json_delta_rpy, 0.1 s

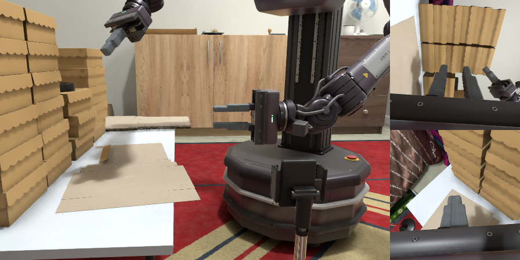R 681 -165 639, 74 11 -67, 6 -99 -10, 0. L 589 92 497, 69 -73 0, 0 0 100, 24. Camera 1114 491 616, -73 -65 -22, -66 75 0

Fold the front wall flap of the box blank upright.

{"right": {"position": {"x": -0.2, "y": 0.5, "z": -9.7}, "grip": 0.01}, "left": {"position": {"x": -0.5, "y": 0.0, "z": -9.2}}}
